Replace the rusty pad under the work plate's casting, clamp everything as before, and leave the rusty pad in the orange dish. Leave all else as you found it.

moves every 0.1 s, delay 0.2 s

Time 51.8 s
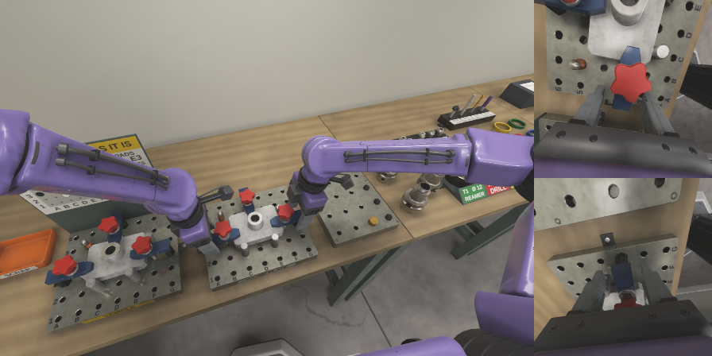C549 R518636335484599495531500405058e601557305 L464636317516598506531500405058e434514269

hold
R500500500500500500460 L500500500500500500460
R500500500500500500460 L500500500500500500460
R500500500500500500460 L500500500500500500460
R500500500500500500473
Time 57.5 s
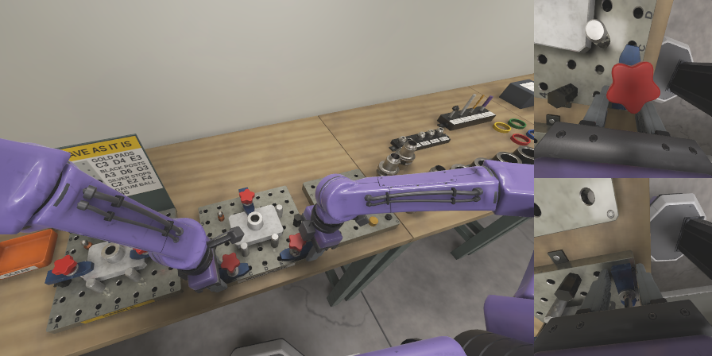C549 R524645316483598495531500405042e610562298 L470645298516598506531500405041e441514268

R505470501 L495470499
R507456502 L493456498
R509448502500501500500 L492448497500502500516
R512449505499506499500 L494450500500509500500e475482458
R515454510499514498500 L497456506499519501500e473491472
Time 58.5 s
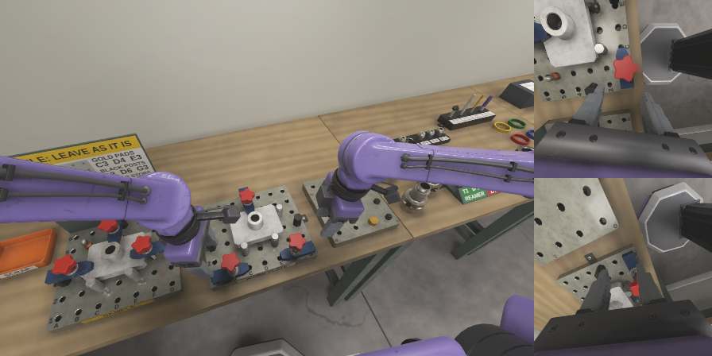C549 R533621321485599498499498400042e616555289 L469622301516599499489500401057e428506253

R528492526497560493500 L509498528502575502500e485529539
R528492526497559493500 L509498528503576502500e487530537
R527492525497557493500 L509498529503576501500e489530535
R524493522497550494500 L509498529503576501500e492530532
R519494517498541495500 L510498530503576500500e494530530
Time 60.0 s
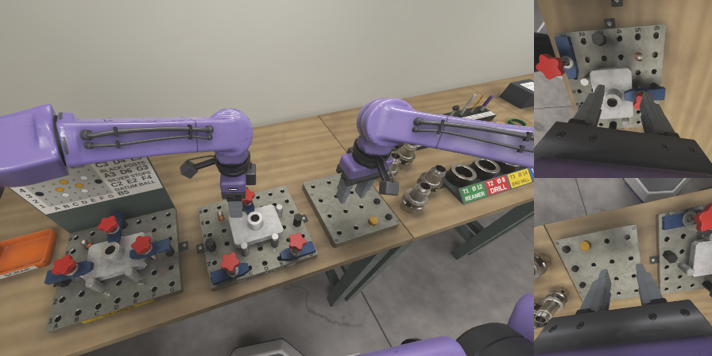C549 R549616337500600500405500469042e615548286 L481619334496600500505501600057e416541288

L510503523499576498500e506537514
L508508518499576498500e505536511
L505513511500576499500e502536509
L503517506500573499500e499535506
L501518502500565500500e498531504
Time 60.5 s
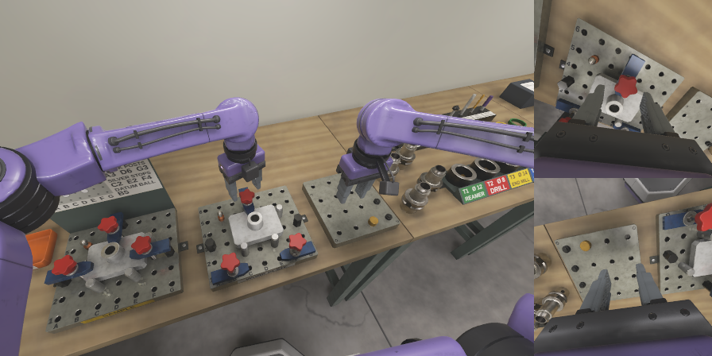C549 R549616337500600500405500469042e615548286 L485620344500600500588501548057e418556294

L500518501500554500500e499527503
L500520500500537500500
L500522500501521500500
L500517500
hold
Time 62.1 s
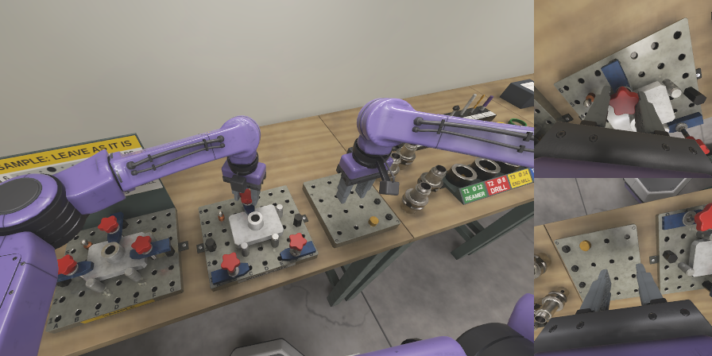C549 R549615337500600500405500469042e616548286 L485630345499600501595501469040e417570296

L502500499500437499500
L502500499500428499500e503481499
L502500499500425499500
L502500500500424499500e504480498
L502500500500424499500
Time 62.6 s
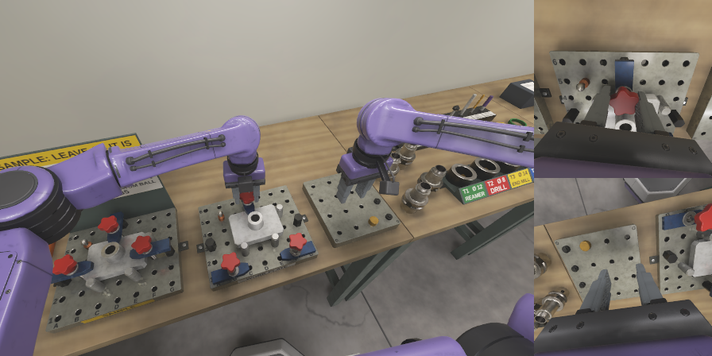C549 R549615337500600500405500469042e616548286 L485630345499600500597501523040e418565296

L502500500501423499500e506478497
L502500500501423499500
L502500501501423499500e508477496
L501500501501423500500
L501500501501423500500e511477495
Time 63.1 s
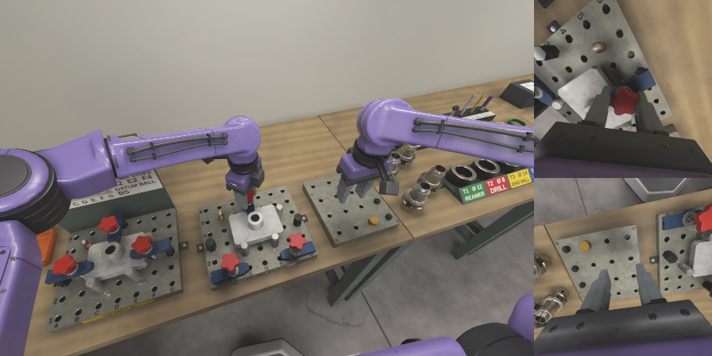C549 R549616337500600500405500469042e616548286 L485630345499600499531501595040e421557295

L501500501501423500500
L500500501501424500500e514477494
L500500501501424500500
L500500501501424501500e517477493
L500500501501424501500
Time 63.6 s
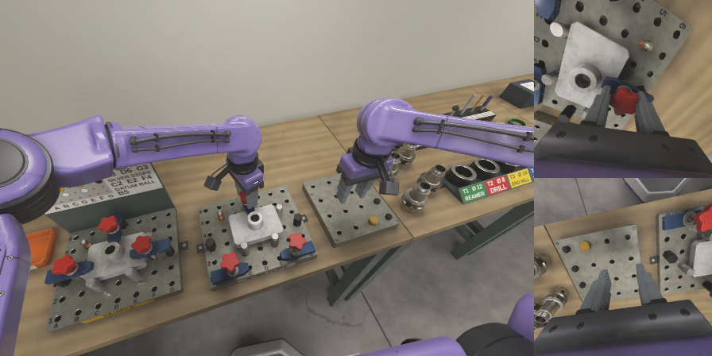C549 R549615337500600500405500469042e615548286 L485630345500600499435501576040e425548293

L500500500501424501500
L499500500500424501500e523479491
L499500500500428501500
L499500500500447501500
L499500499500469501500
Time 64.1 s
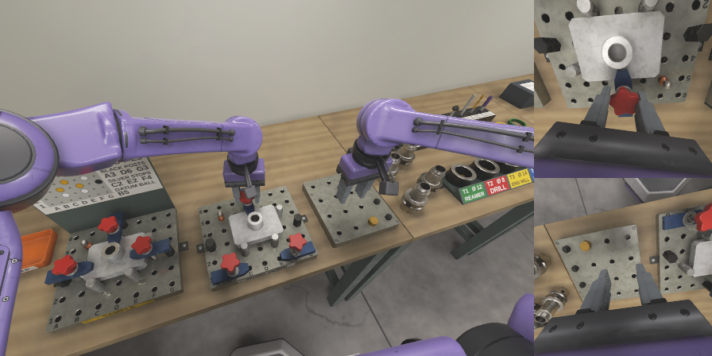C549 R549616337500600500405500469042e615548286 L485630345501600500401501484040e433539290

hold
hold
hold
hold
L499500499500500501518
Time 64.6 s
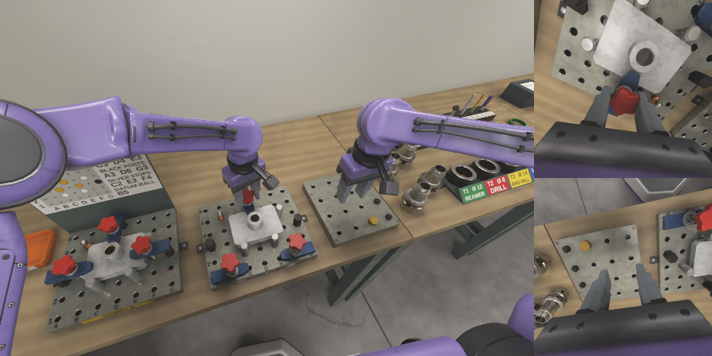C549 R549616337500600500405500469042e615548286 L485630345501600500419501441040e437535288

hold
hold
hold
L500499500500504500500
L500500500500518500500e492506503
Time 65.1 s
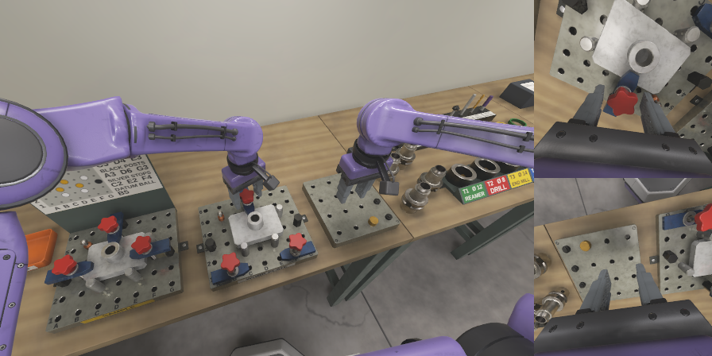C549 R549616337500600500405500469042e615548286 L485630345500600500420500441058e437535288

L500500501499532500500
L498502507496531499500
L496505514493521497500
L494508519491509496500
L493511519490503496500
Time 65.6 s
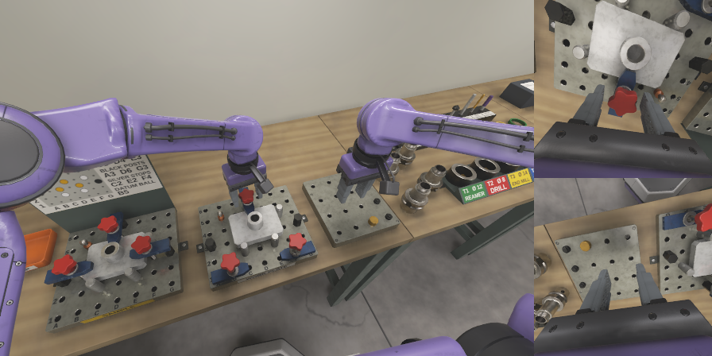C549 R549615337500600500405500469042e615548286 L485630345500600499408500462058e435538290

L494513516491501497500
L495513512492500497500
L497510508494500498500
L499506504
hold
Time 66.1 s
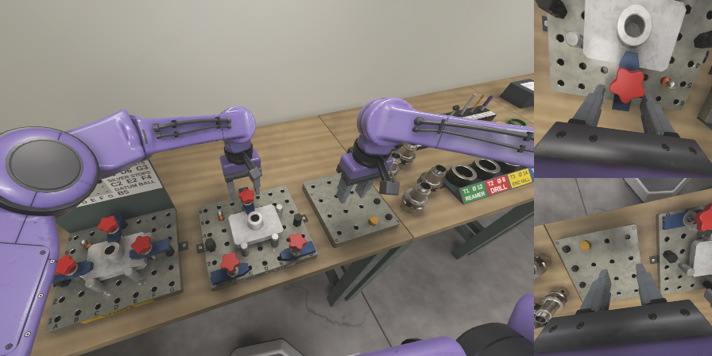C549 R549615337500600500405500469042e615548286 L483634352504599486405500469058e436550295

hold
hold
hold
L500500500500500500460
L500500500500500500460
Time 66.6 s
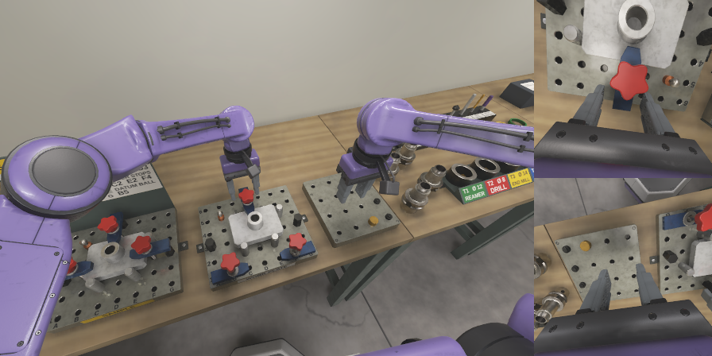C549 R549615337500600500405500469042e615548286 L483635353505598483405500469058e437553296

L500500500500500500460
hold
L501500500500505500500
L504500501500514500500
L507499501500524500500
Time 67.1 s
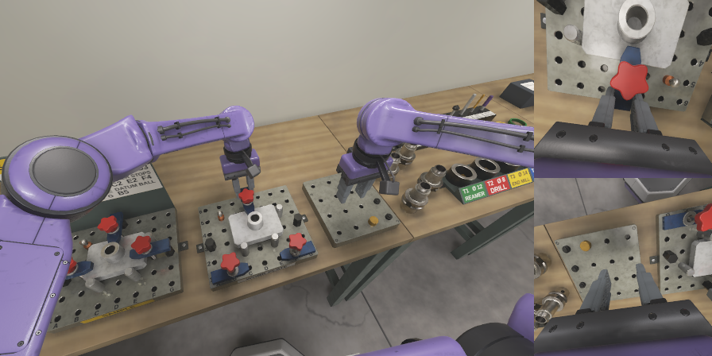C549 R549615337500600500405500469042e615548286 L483635353505598483405500470027e437553296

L509499501500530500500
L510500501500533500500e511512502
L509500500500532500500e510511502
L508500499500526500500e508508501
L504500499500516500500e504505501
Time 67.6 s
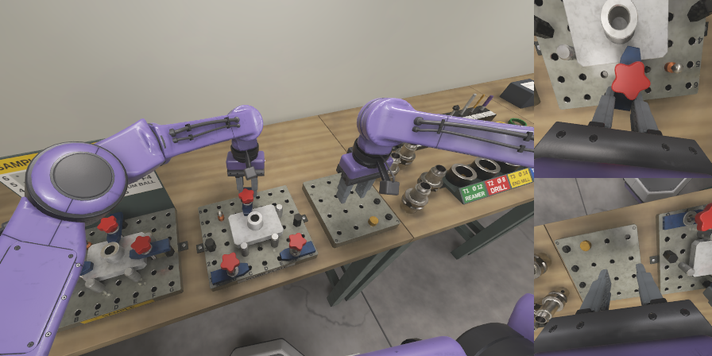C549 R549615337500600500405500469042e615548286 L485636353499598482400500503027e440556296

hold
hold
hold
hold
L500500500500500500528
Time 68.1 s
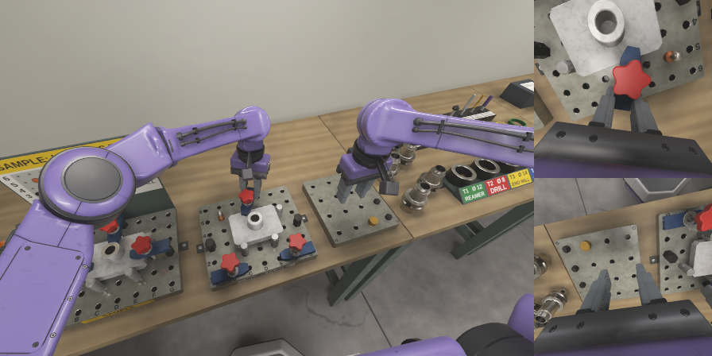C549 R549616337500600500405500469042e615548286 L487636353496598483402500521027e442558297

hold
hold
hold
L499496497503500499538
L498488491507499499500
L497484488510491498500
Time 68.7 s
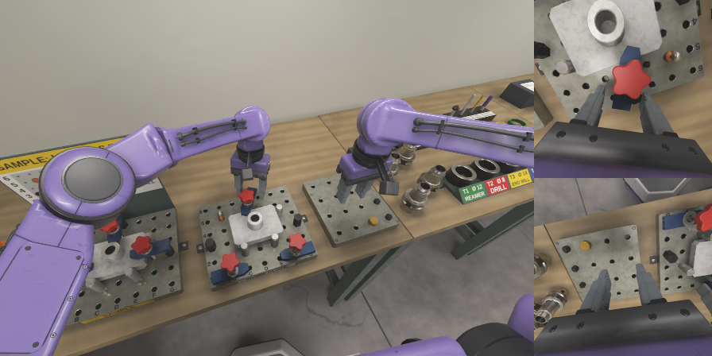C549 R549616337500600500405500469042e615548286 L487636353496598483402500521055e442558297

L497487488509477499500
L498492491506460500500
L498496494504445500500e499475490
L498498495503435501500e504475489
L497499495504430501500e509474488
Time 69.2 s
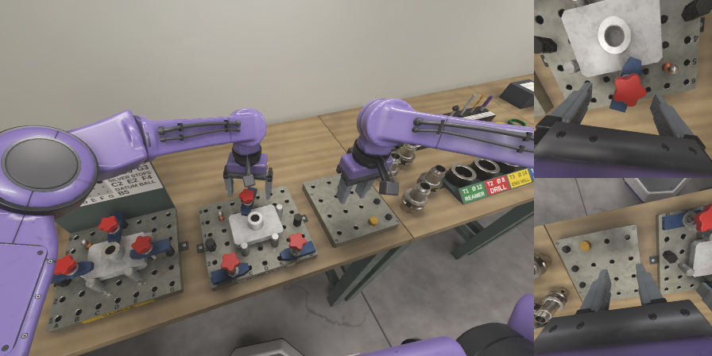C549 R549616337500600500405500469042e616548286 L486632350499600493400500502093e436547294

L497498495503430502500e514474487
L496498495503432502500e518476487
L497499496502440502500e519480488
L497499497502451502500e518485490
L498500497501465502500
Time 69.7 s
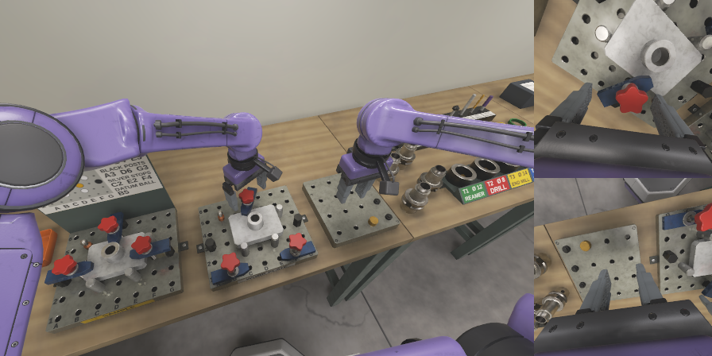C549 R549616337500600500405500469042e615548286 L485631348502600498436500423093e440537289

L498499498
L499502499
L499507500
L500512500500499500500
L500515500
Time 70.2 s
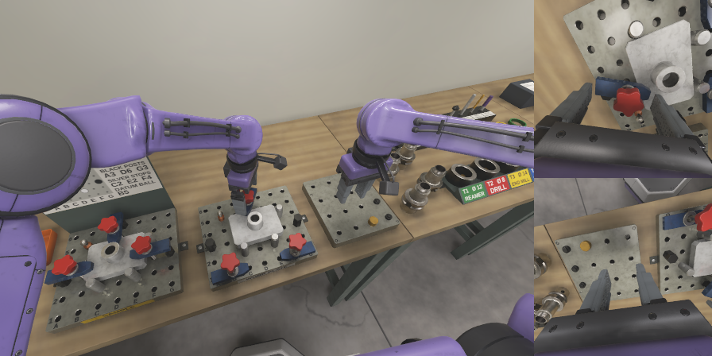C549 R549616337500600500405500469042e615548286 L485631347500600500478500402093e445533287

L500513500
hold
hold
hold
hold
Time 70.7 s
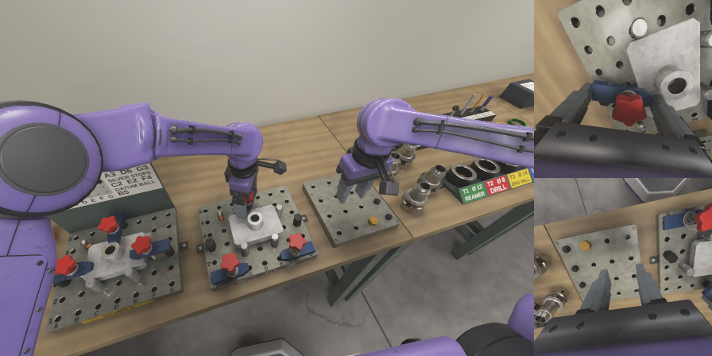C549 R549616337500600500405500469042e615548286 L485636347500600500479500402093e445535288

L500500500500500500460
L500500500500500500460
L500500499500500500490
L500500500500500500490
L500500500500502500490
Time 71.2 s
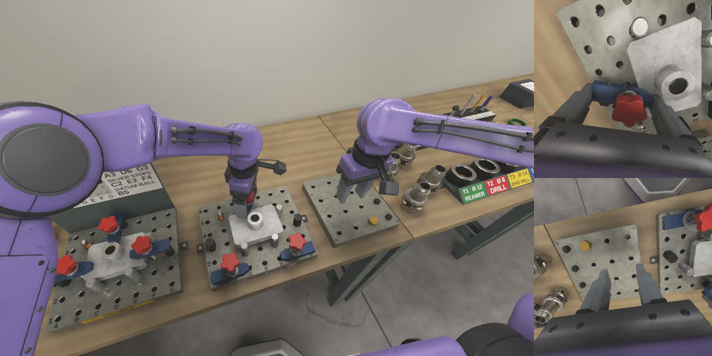C549 R549616337500600500405500469042e615548286 L485636347500600500479500402089e446535288

L501500500500511500500
L501500500500521500500
L502500500500531500500
L502500500500537500500e486508506
L503500500500540500500
L502500500500542500500
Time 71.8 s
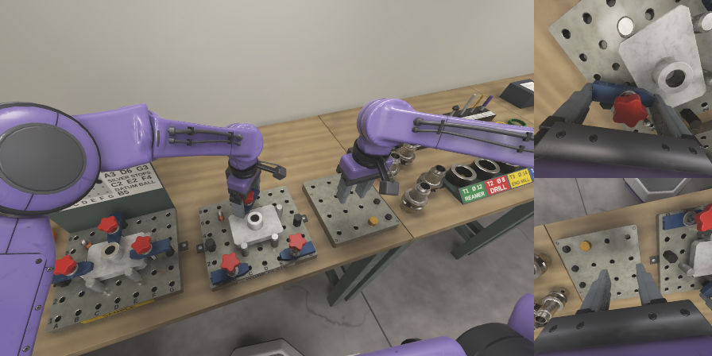C549 R549616337500600500405500469042e615548286 L485636347500600500458500409089e444536288

L502500499500542500500
L502500499500542500500
L502500498500539500500
L502500499500534500500e489508504
L501499499501523500500
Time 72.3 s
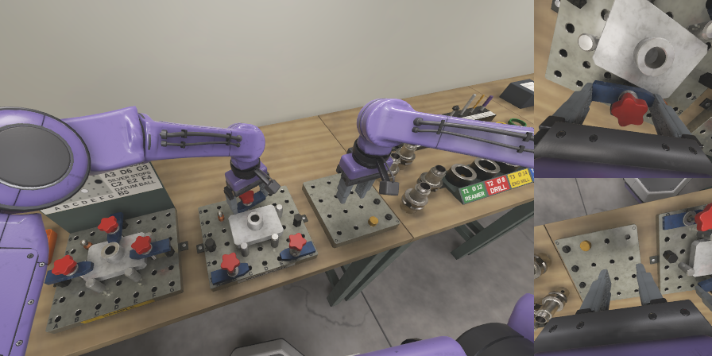C549 R549616337500600500405500469042e615548286 L486636347500600500416500446089e439540291

L501500499500513500500
L500507500
L500516500
L500523500
L500525500
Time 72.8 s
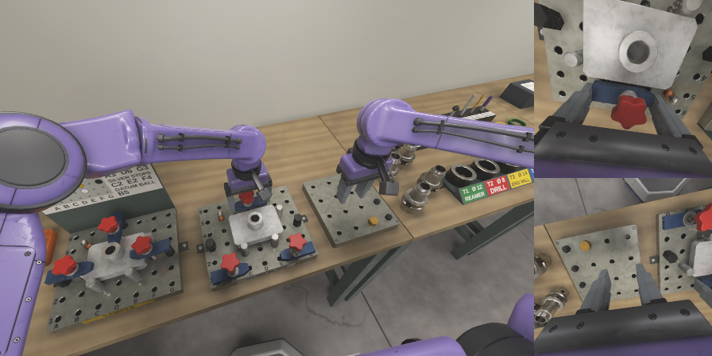C549 R549616337500600500405500469042e615548286 L486637346500600500405500469089e437542292

L500519499
hold
hold
hold
hold
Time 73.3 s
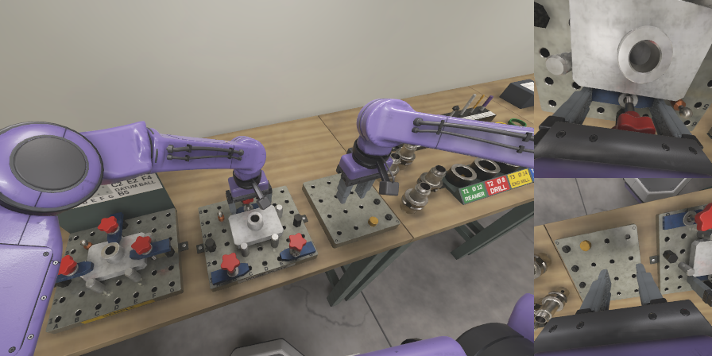C549 R549616337500600500405500469042e615548286 L487645346500600500405500470089e438546293

L500501500500500500510
hold
hold
hold
L500497500
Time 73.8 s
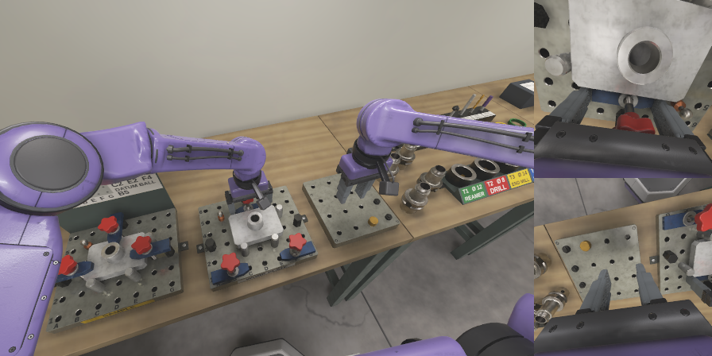C549 R549616337500600500405500469042e615548286 L487645346500600500405500469094e438546294

L500485500
L500473498e494486494
L501467492e492480491
L504470482500500500476e493477489
L507480471e495476487
L509492463
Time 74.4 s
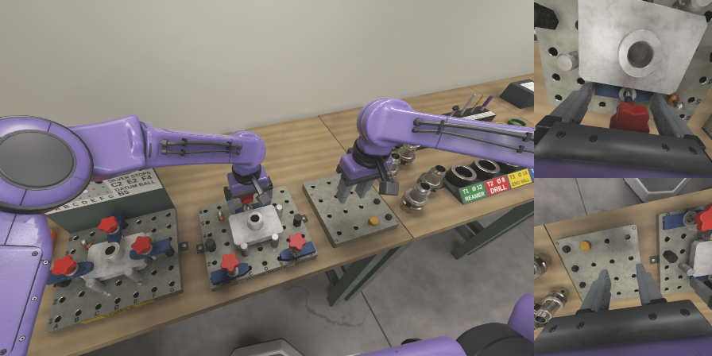C549 R549616337500600500405500469042e615548286 L487639346500600500405500469094e437543292

L510501461
L509506465
L507506475
hold
hold
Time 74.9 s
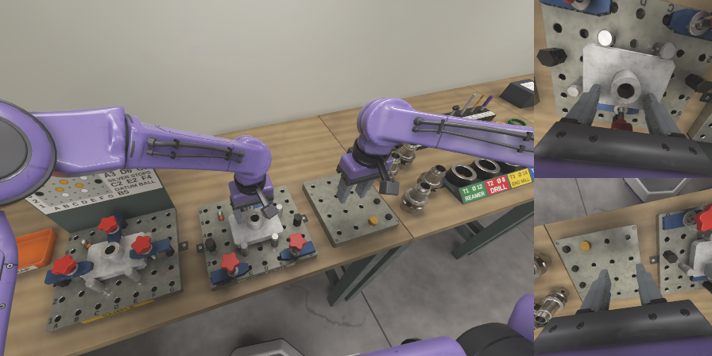C549 R549615337500600500405500469042e615548286 L490635333500600501405500469070e436534287

hold
hold
L500500499500500500460
L500500499500500500460
L499500500500500500460
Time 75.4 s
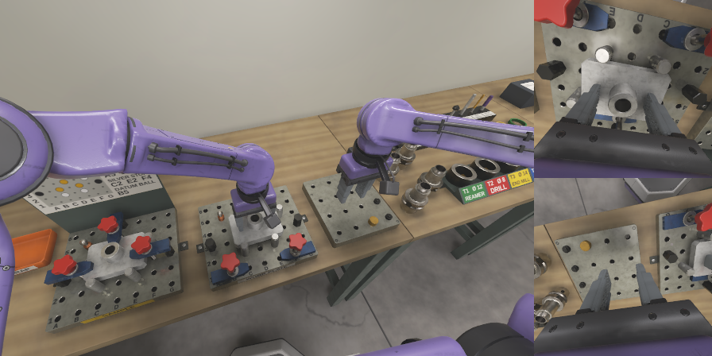C549 R549615337500600500405500469042e615548286 L491636330500600500405500469070e437533287

L499500500500500500490
L499499500500500500490
L499494501500500500490
L497488501
L493481500
R497500499500500500496 L487477498e484488491
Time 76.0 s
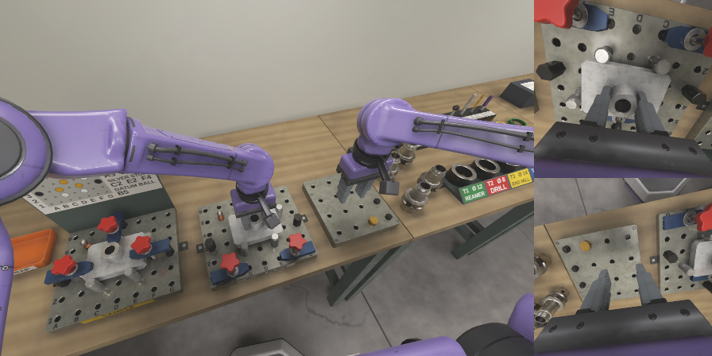C549 R549616337500600500405500469042e615548286 L491636330500600500405500469039e437533286

R485501499 L476479493e475487489
R470503499 L464485489
R456504500 L456492486
R447506500e462481531 L452494485
R442506499e457483532 L454489484
